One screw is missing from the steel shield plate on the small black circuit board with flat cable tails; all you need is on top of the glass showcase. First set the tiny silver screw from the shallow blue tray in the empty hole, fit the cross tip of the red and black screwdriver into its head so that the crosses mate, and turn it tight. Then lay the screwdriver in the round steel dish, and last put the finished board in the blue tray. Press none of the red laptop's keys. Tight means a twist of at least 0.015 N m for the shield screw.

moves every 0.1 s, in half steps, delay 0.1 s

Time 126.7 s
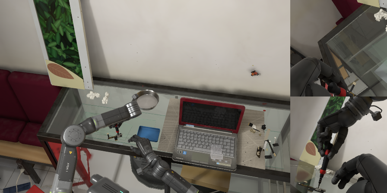C548 R462842475438557554488426566020t515529625i524564626m506564625r490540566l479539560e553849384 L442826495496600505596505472009t514466624i524441626m506442625r490457556l478458551e405769439

L497502497
Lt504485495
Lt504484495i497513495m500505498
hold
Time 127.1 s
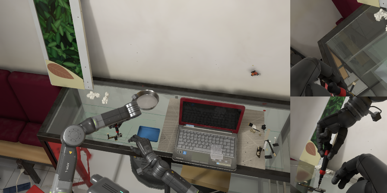C548 R462842475438557554488426566020t515529625i524564626m506564625r490540566l479539560e553849384 L442827495496600505596506472009t514466624i524441626m506442625r490457556l478458551e405769439

Lt504484495
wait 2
L499496499
L499492499
Le506494497
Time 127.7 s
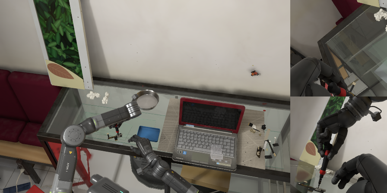C548 R462842475438557554488426566020t515529625i524564626m506564625r490540566l479539560e553849384 L442827495496600505596505471009t514466624i524442626m507443625r490457556l478458551e405769439

L499494499500500500500
hold
L498498496
hold
